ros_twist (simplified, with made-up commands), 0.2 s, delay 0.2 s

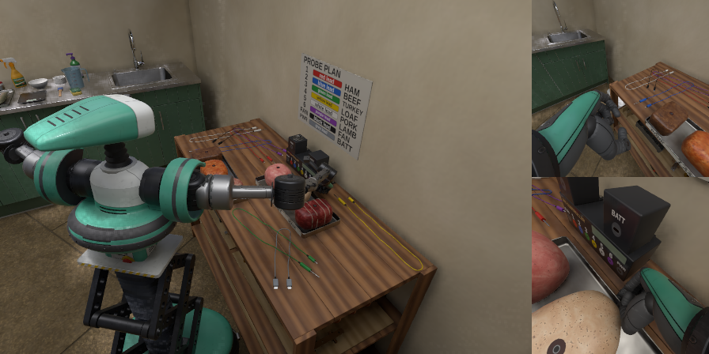R 498 -569 19, -1 41 -91, 90 -39 -18, 0, tips 21 45 80, 16 56 127, 6 44 75, -10 41 66, -22 39 60. L 539 209 242, 17 -56 -81, -94 -34 3, 11, tips 17 -28 106, 18 -65 108, 6 -43 74, -10 -40 66, -22 -39 60. Base. Camera -655 -589 905, 80 16 -57, 20 -98 0

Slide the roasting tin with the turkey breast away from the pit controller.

right_twist: {linear: {x: -0.030, y: 0.042, z: 0.000}, angular: {x: 0.00, y: 0.00, z: 0.00}}
right_gripper: {position: 0.000}
right_thumb: {thumb_x: 0.000, thumb_y: 0.000, thumb_z: 0.000}
right_index: {index_x: -0.003, index_y: -0.003, index_z: -0.001}
right_middle: {middle_x: 0.000, middle_y: 0.000, middle_z: 0.000}
right_ring: {ring_x: 0.000, ring_y: 0.000, ring_z: 0.000}
right_little: {little_x: 0.000, little_y: 0.000, little_z: 0.000}
left_twist: {linear: {x: 0.000, y: 0.000, z: 0.000}, angular: {x: 0.00, y: 0.00, z: 0.00}}
left_gripper: {position: 0.011}
left_thumb: {thumb_x: 0.000, thumb_y: 0.000, thumb_z: 0.000}
left_index: {index_x: 0.000, index_y: 0.000, index_z: 0.000}
left_middle: {middle_x: 0.000, middle_y: 0.000, middle_z: 0.000}
left_ring: {ring_x: 0.000, ring_y: 0.000, ring_z: 0.000}
left_little: {little_x: 0.000, little_y: 0.000, little_z: 0.000}
cmd_vel: {linear: {x: 0.000, y: 0.002}, angular: {z: 0.00}}
